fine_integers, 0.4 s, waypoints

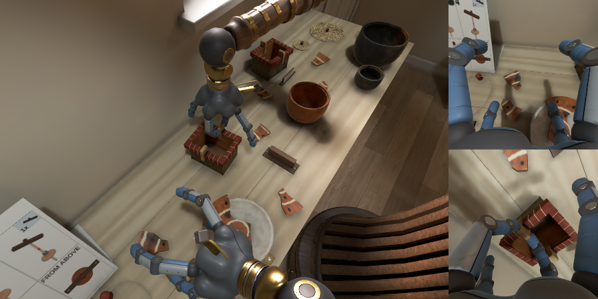R 707 -129 114, 0 0 -100, 26 97 0, 21, tips 0 -20 177, 116 0 177, 0 20 177, -116 0 177. L 683 238 189, 85 -24 -47, 13 -77 62, 170, tips 0 95 179, 95 0 179, 0 -95 179, -95 0 179. Base. Camera 546 334 720, 17 -53 -83, -96 -29 -2
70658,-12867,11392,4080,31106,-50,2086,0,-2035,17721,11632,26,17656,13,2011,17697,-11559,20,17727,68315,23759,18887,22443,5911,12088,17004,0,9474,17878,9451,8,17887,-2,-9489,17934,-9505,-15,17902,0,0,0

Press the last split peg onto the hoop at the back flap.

70658,-12867,9992,4307,31116,18,658,0,748,15886,11623,25,17657,-38,-1823,14844,-11549,19,17735,68306,23768,18861,22442,5916,12081,17116,0,9426,17867,9482,8,17881,-79,-9565,17936,-9567,-97,17904,-7,10,2
